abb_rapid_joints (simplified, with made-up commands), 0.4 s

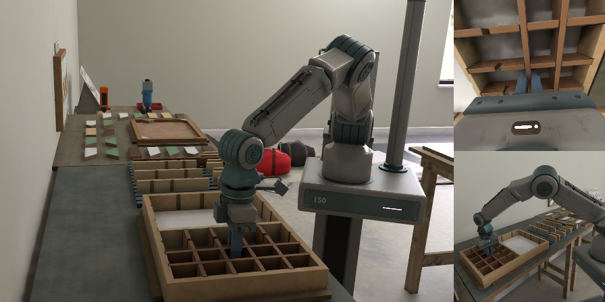R joints 3 52 -31 78 28 57 23, 630 -223 34, 0 -1 -100, 89 46 -1, 8. Torso joints 487. Base. Camera 1538 -54 502, -94 -20 -26, -22 97 5
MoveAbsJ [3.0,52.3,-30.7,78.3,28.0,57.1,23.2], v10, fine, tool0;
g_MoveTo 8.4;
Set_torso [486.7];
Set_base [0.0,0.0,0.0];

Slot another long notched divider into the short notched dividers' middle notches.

MoveAbsJ [3.1,52.4,-30.6,78.3,28.1,57.0,23.2], v10, fine, tool0;
g_MoveTo 21.4;
